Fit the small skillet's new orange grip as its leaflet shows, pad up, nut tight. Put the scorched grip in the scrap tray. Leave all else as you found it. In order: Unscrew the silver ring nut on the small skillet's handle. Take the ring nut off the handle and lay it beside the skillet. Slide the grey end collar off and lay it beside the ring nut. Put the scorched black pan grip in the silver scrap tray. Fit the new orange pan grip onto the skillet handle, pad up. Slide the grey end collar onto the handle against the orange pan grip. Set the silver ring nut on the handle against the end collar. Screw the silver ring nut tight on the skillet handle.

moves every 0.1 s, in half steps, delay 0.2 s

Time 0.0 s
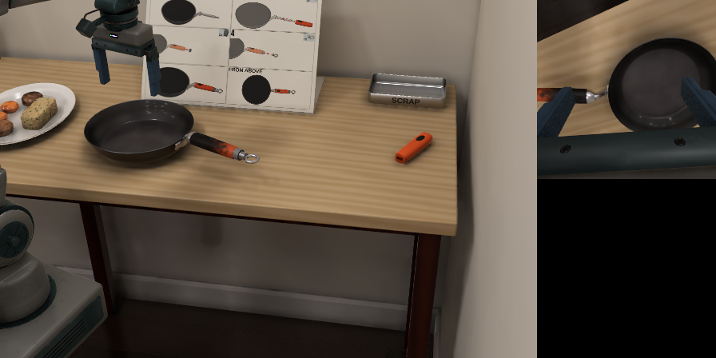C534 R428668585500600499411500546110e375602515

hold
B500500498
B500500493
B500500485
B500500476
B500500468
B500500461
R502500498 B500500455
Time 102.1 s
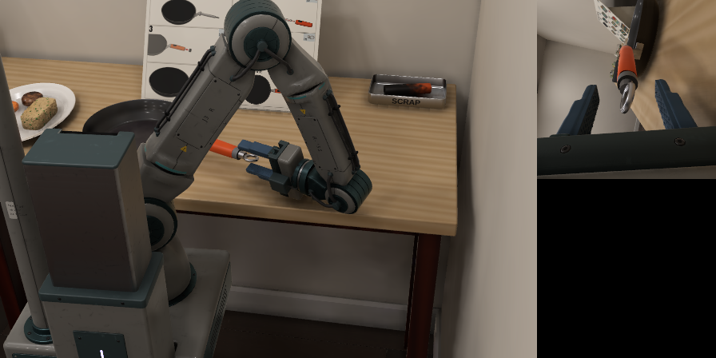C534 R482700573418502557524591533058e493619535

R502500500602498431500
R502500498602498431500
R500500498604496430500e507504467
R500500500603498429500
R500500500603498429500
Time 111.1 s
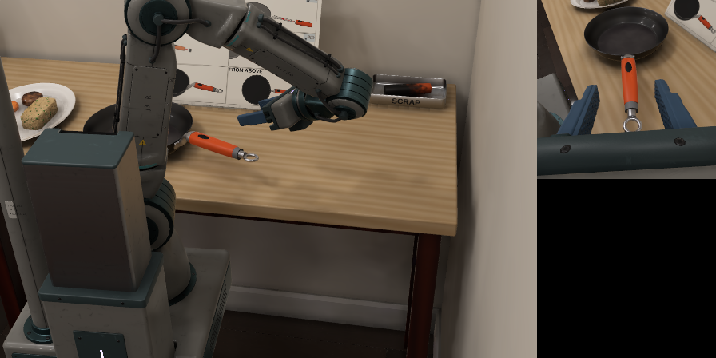C534 R487675570426542552558500582057e456604527

hold
hold
hold
hold
hold
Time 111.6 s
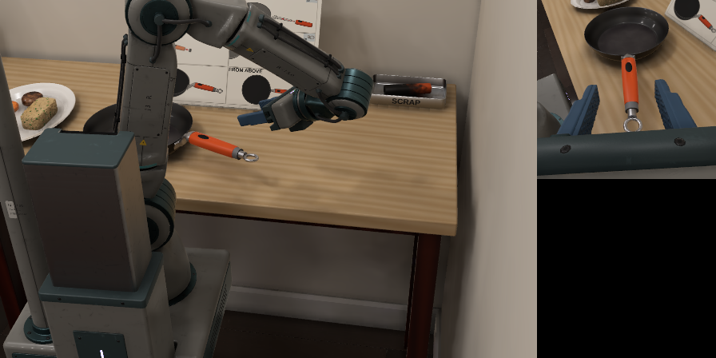C534 R487675570426542552558500582057e456604527

hold
hold
hold
hold
hold
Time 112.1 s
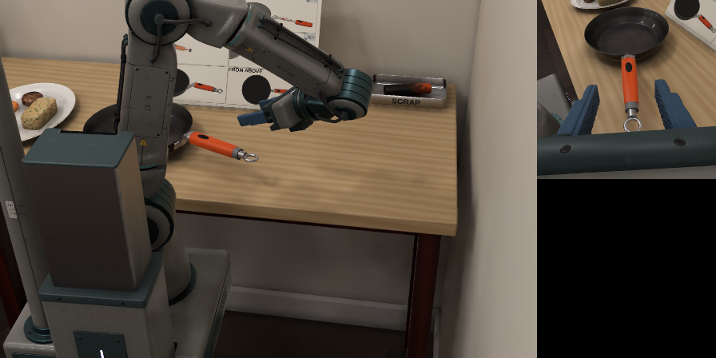C534 R487675570426542552558500582057e456604527

done
